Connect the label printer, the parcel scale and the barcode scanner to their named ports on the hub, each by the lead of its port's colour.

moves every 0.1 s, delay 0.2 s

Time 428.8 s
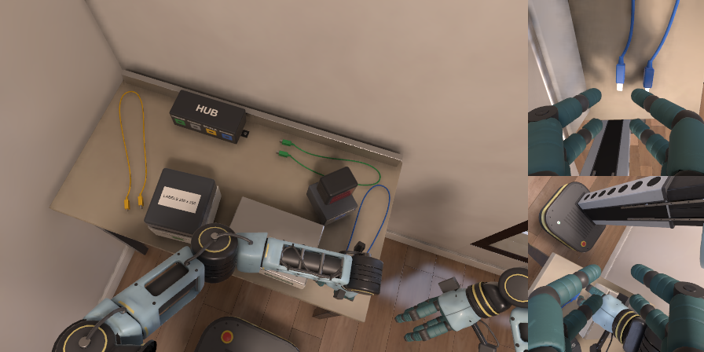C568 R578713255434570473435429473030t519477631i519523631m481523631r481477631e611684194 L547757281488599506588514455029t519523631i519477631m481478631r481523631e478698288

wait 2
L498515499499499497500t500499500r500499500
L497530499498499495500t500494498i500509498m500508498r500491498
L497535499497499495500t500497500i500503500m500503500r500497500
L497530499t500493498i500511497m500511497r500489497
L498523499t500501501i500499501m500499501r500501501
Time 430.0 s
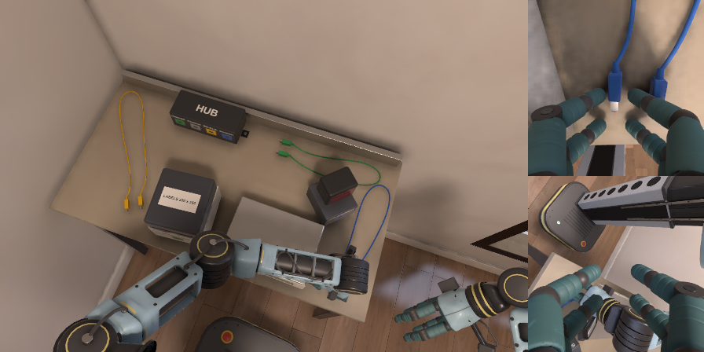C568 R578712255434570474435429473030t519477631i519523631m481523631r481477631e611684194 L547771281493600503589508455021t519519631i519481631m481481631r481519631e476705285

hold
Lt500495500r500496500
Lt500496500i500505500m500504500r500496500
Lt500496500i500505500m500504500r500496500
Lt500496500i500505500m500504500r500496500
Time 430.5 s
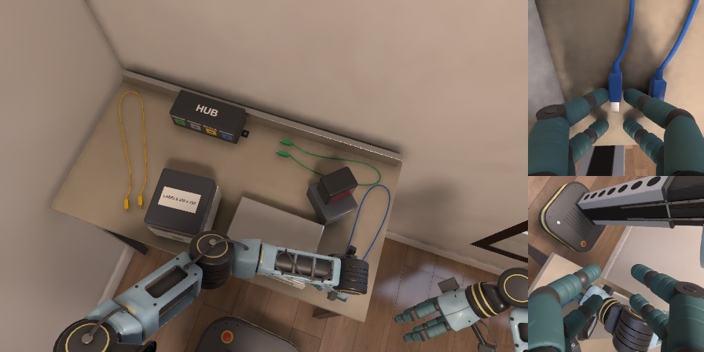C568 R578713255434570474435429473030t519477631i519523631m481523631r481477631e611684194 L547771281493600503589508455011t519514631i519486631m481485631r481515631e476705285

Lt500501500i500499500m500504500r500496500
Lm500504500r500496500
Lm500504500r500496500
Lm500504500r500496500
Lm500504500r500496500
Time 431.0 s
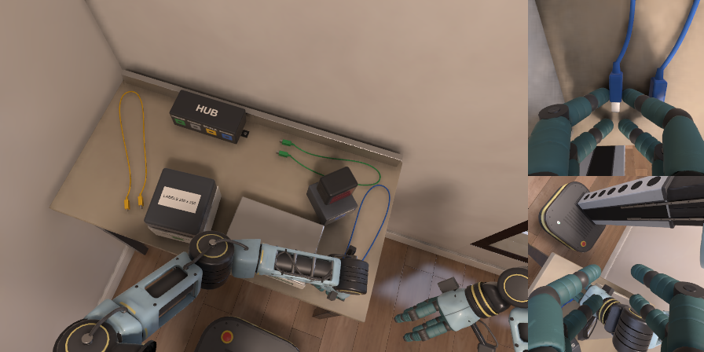C568 R578712255434570474435429473030t519477631i519523631m481523631r481477631e611684194 L547771281493600504589508455011t519513631i519486631m481491631r481509631e476705285

Li500501500m500504501r500496501
Lt500493498i500514495m500511495r500489495
Lt500484493i500526487m500523486r500477486
Lt500478488i500533479m500531477r500469477
Lr500470478
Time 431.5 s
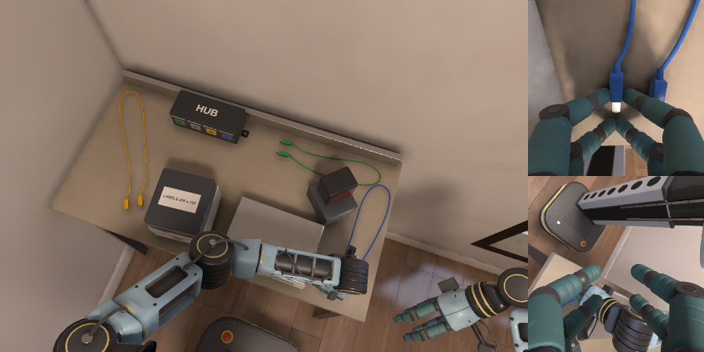C568 R578712255434570474435429473030t519477631i519523631m481523631r481477631e611684194 L547772281493600503589508455007t519512630i519489631m481495631r481505631e476705285

hold
Lt500480490
Li500532480
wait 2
L499478499
L498456500501501499500e498483514
L495438503503508498500
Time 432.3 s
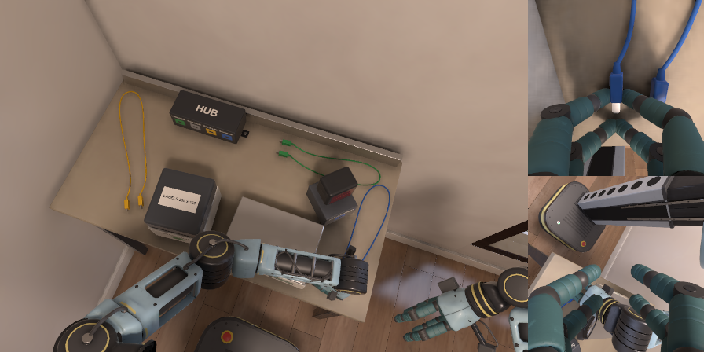C568 R578712255434570474435429473030t519477631i519523631m481523631r481477631e611684194 L547771281492600503589508455005t519511630i519489631m481495630r481505630e476705286

L491435506506516497500
L487443509509525496500
L483454512512532495500
L481467515514536494500e473480526
L479476516514537494500e469481525
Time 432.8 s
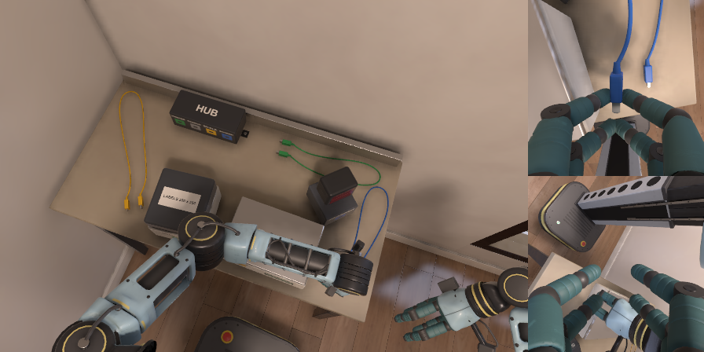C568 R578712255434570474435429473030t519477631i519523631m481523631r481477631e611684194 L544747284500599514577509436005t519511630i519489631m481495630r481505630e470696295

L480483516514537494500e466483523
L481486514514537494500e463484521
L481487515514537494500
R496500502 L481487515514537494500
R484500514 L480487516514537493500
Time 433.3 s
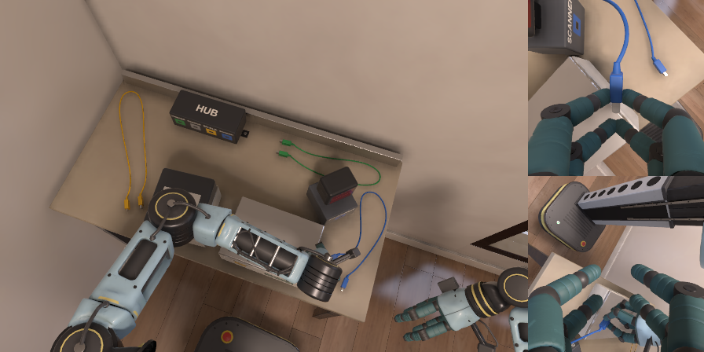C568 R578712255434570474435429473030t519477631i519523631m481523631r481477631e611684194 L537739291521593529535520409005t519511630i519489631m481495630r481505630e455689305

R470500529 L479487517514537493500
R460501541e493515545 L480488517514538493500
R455501546 L481488516514538493500
R454501546 L482488515514537493500e446485500
R454501546 L482488515514537493500
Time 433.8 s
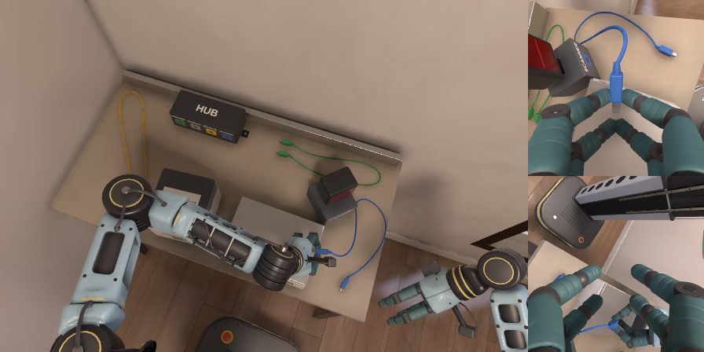C568 R567713267434570473435429474030t519477631i519523631m481523631r481477631e609689207 L530734298546584529487539409005t519511630i519489631m481495630r481505630e433684309

R454501545 L482487516514537493500
R454501546 L481488516514538494500
R454501546 L481487517514538493500
R454501546 L481488517514538493500
R454501546 L482487518514537493500
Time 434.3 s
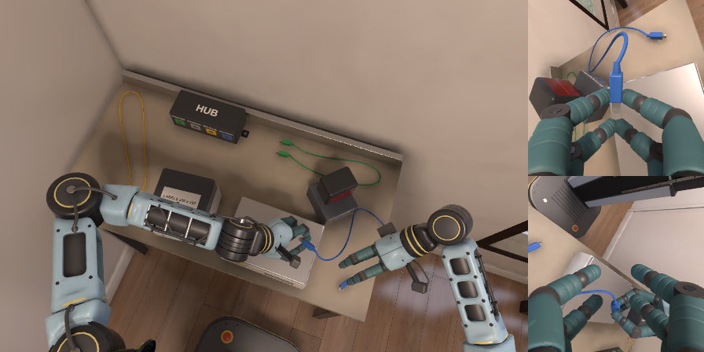C568 R548714286434570472435429474030t519477631i519523631m481523631r481477631e600693228 L523729304565574515448558437005t519511630i519489631m481495630r481505630e412677306

R456501543501501499500e466493544 L484487517514535493500
R469501531 L489490512510525494500
R483500516
R495500505501501500500
R500500499 L501499498501502500500
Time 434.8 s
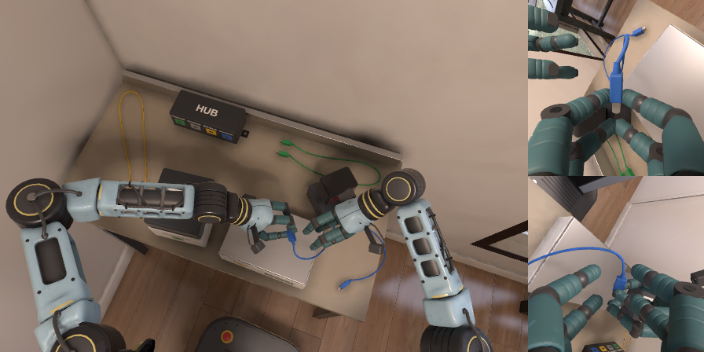C568 R532714302435571473434429474030t519477631i519523631m481523631r481477631e588691243 L517724310574567496435571473005t519511630i519489631m481495630r481505630e402674302

hold
hold
hold
hold
hold
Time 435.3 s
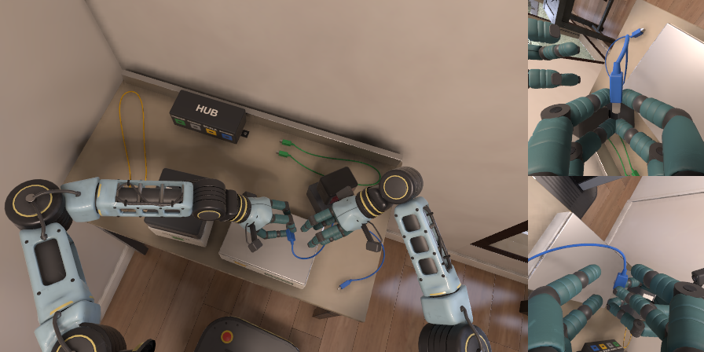C568 R533714302435571473434429474030t519477631i519523631m481523631r481477631e588691244 L517724310574567496434571474005t519511630i519489631m481495630r481505630e402674302

R501499498 L501500497
hold
hold
hold
hold
R495503496500507499500t500498500i500501500m500502500r500498500
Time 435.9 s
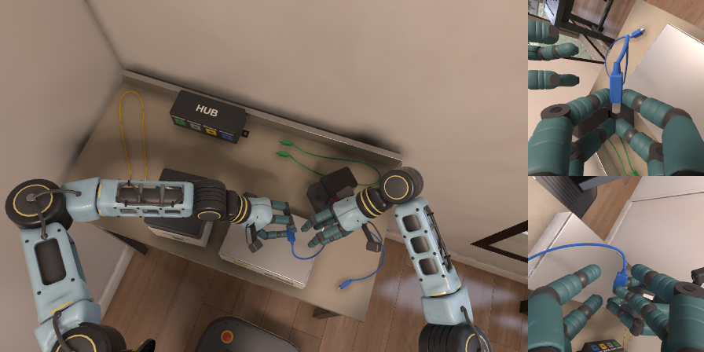C568 R533714302435571473434429474030t519477631i519523631m481523631r481477631e588691243 L517724310574567496434571474005t519511630i519489631m481495630r481505630e402674302

R489506494500514498500
R484508491500520498500r500499500
R483508490500522498500i500501500
R483508490500522498500
R483509491500521498500 L500499499
R484509492500516499500
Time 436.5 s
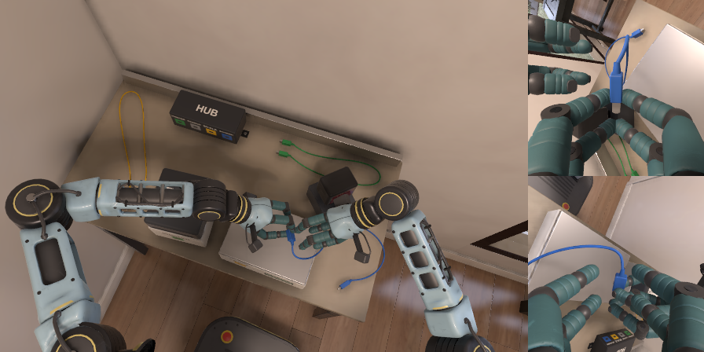C568 R527718299432573490427432491033t519475631i519524631m481525631r481476631e593695236 L517724310574567496434571474005t519511630i519489631m481495630r481505630e402674302

R486510493500510500500
R487511493
R488511494
R492508495
R495504497500500500500
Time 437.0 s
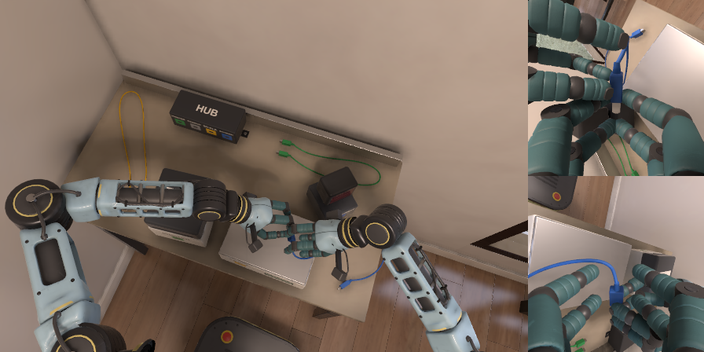C568 R522721297432574500426432502033t519475631i519524631m481525631r481476631e595698231 L517724310574567496434571474005t519511630i519489631m481495630r481505630e402674302

hold
Rt500505500i500495500m500495500r500505500
hold
Rt500505500i500495500m500495500r500505500
Rt500505500i500495500m500495500r500505500
